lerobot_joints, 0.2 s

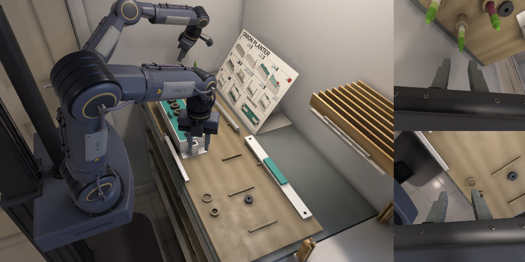R joints -16 11 -1 111 -21 65 -34, 381 -179 213, -1 0 -100, 86 -51 0, 38. L joints 15 49 7 52 -44 92 -48, 546 430 161, -29 29 -91, -71 -71 0, 29. Torso joints 583. Base. Camera 144 -745 854, 28 67 -69, 93 -38 0
{"right_j1.pos": -16.1, "right_j2.pos": 11.4, "right_j3.pos": -1.4, "right_j4.pos": 110.8, "right_j5.pos": -21.2, "right_j6.pos": 64.8, "right_j7.pos": -34.2, "right_grip.pos": 35, "left_j1.pos": 14.9, "left_j2.pos": 48.9, "left_j3.pos": 6.8, "left_j4.pos": 52.5, "left_j5.pos": -43.7, "left_j6.pos": 92.2, "left_j7.pos": -48.1, "left_grip.pos": 26, "t1.pos": 582.6, "forward.pos": 0.0, "left.pos": 0.0, "turn_left.pos": 0.0}

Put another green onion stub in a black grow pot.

{"right_j1.pos": -16.1, "right_j2.pos": 11.5, "right_j3.pos": -1.4, "right_j4.pos": 110.8, "right_j5.pos": -21.2, "right_j6.pos": 64.8, "right_j7.pos": -34.2, "right_grip.pos": 35, "left_j1.pos": 15.0, "left_j2.pos": 49.0, "left_j3.pos": 6.7, "left_j4.pos": 52.9, "left_j5.pos": -43.7, "left_j6.pos": 91.7, "left_j7.pos": -47.9, "left_grip.pos": 26, "t1.pos": 582.6, "forward.pos": 0.2, "left.pos": 0.2, "turn_left.pos": 0.0}
